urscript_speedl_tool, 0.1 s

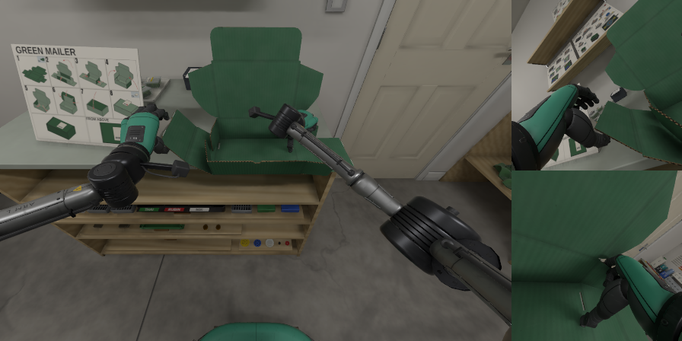R 143 396 539, 19 94 28, 49 -34 80, 70, tips 13 -13 122, 16 101 125, 6 43 74, -10 40 66, -21 39 60. L -239 299 419, -7 66 75, 5 76 -65, 67, tips 14 -5 124, 21 -86 126, 4 -87 126, -12 -87 122, -28 -90 109. Base. Head 0 39. Camera 1291, 0 73 69, 100 0 0

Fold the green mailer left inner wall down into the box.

speedl(in_tool([0.000, 0.000, 0.000, 0.00, 0.00, 0.00]), a=5) # right
rq_move(111) # right
set_thumb([0.000, 0.000, 0.000]) # right
set_index([0.000, 0.000, 0.000]) # right
set_middle([0.000, 0.000, 0.000]) # right
set_ring([0.000, 0.000, 0.000]) # right
set_little([0.000, 0.000, 0.000]) # right
speedl(in_tool([0.094, -0.050, -0.052, -0.55, -0.41, -0.39]), a=5) # left
rq_move(90) # left
set_thumb([0.000, 0.000, 0.000]) # left
set_index([0.000, 0.000, 0.000]) # left
set_middle([0.000, 0.000, 0.000]) # left
set_ring([0.000, 0.000, 0.000]) # left
set_little([0.000, 0.000, 0.000]) # left
set_base([0.000, 0.000, 0.00])
set_head([0.00, 0.00])
